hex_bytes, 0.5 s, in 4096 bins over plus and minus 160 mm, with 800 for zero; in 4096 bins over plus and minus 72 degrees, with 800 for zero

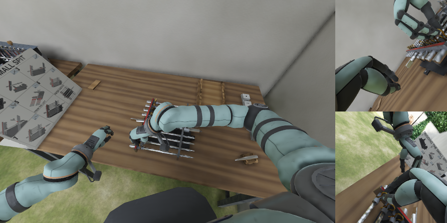R -100 499 236, -6 100 0, -100 -6 6, 0, tips 13 33 104, 17 45 105, 4 44 105. L -227 497 268, 7 83 56, -33 55 -77, 3, tips 13 -31 105, 18 -47 105, 3 -47 105. Base. Camera 613, 2 78 63, 100 -2 0

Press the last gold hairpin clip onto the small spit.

80680B84981E800800FE3800800800800800800800800800800800800800800800F57800800800800800800800800800800800800
